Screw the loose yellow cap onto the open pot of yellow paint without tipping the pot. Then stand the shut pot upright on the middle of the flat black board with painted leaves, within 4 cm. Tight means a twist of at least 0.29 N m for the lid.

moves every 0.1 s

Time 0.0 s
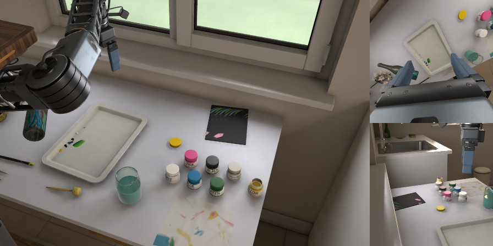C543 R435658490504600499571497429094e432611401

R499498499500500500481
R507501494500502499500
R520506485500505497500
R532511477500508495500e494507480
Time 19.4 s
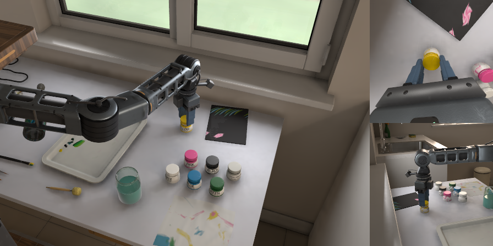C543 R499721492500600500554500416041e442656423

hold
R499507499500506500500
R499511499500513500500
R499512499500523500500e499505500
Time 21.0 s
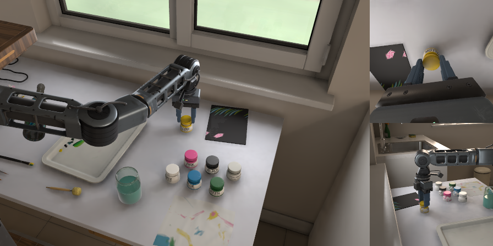C543 R499721491500600500402500520041e441661423

R499512499500555500500e498512502
R499513499500554501500e498512503
R499513499500554501500e498512503
R499513499500555501500e497514502
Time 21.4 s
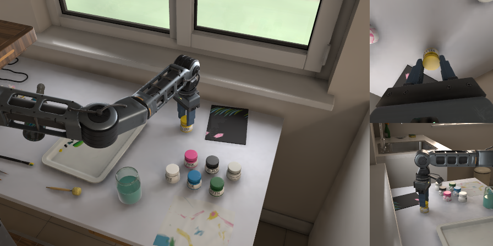C543 R499722492500600499448501586041e440663424

R499513499500554501500e497514502
R499513499500554501500e497514502
R499513498500554501500e497514502
R499513498500554501500e496514501
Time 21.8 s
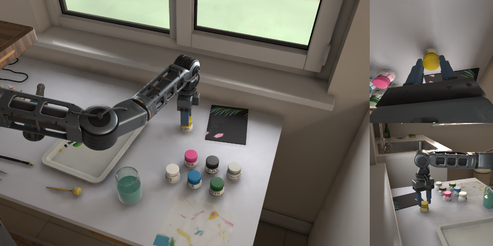C543 R499722492500600499527500596041e440666424

R499513498500555501500e495515501
R499513498500554501500e495515501
R499513498500554501500e495515501
R499513498500554501500e495515501
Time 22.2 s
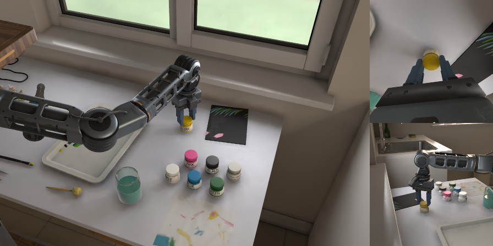C543 R499722492500600500589500546041e439669425

R499513497500554500500e495517501
R498513497500548500500e495516500
R498513498500538501500e496513501
R498513498499522501500e496510501
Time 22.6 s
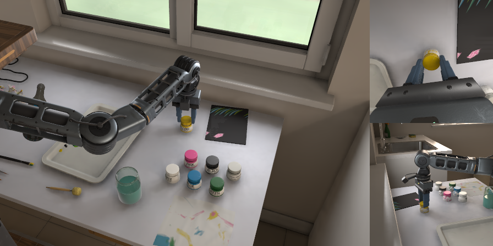C543 R499722492500600501597500478041e438673426

hold
hold
hold
R498507498
